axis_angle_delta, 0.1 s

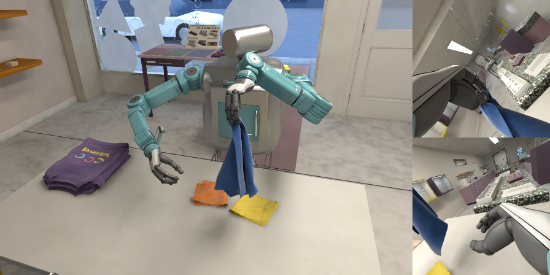R 591 -121 980, 0 91 -42, 100 -1 0, 30, tips 15 25 124, 21 69 125, 4 70 125. L 623 103 1240, 53 14 -84, -85 10 -52, 0, tips 17 -45 122, 24 -57 125, 4 -53 123. Base. Camera 1390 293 1618, -82 -30 -48, -33 94 -4

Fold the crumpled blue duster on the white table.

right position: 0.1 0.1 0.1; rotation: 0.45 -0.01 -0.89 0.2; gripper: 3.0; thumb: 0.0 0.0 0.0; index: 0.0 0.0 0.0; middle: 0.0 0.0 0.0
left position: 0.0 0.1 0.0; rotation: 0.77 -0.51 0.39 0.4; thumb: 0.2 -2.5 -1.3; index: -0.4 2.1 -1.0; middle: 0.1 0.6 -0.3
base: 0.0 0.0 0.0
